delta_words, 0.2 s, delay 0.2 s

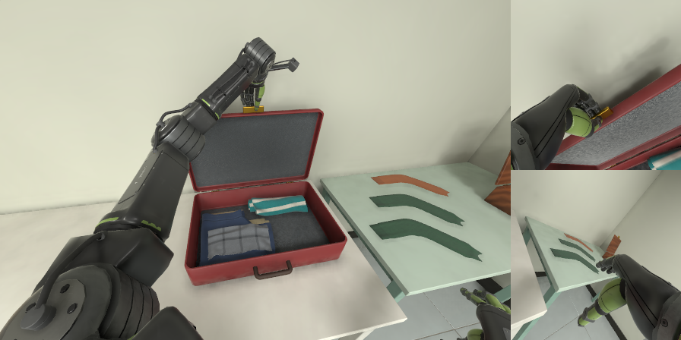R 480 519 149, 29 87 40, 53 -49 69, 96, tips 15 -13 123, 22 106 124, 4 107 126, -13 107 122, -28 104 102. L 1 189 694, -4 97 23, 16 23 -96, 3, tips 16 -41 122, 20 -59 125, 4 -60 125, -12 -61 121, -28 -58 109. Base. Head 37 34. Camera 700, 0 57 82, 100 0 0

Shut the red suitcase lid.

R right 0t500500500i500500500m500500500r500500500l500501500 L right 7 down 6 near 44 tipaway 6 tipleft 1 close 3t501489496i500509497m500503499r500502499l500500500
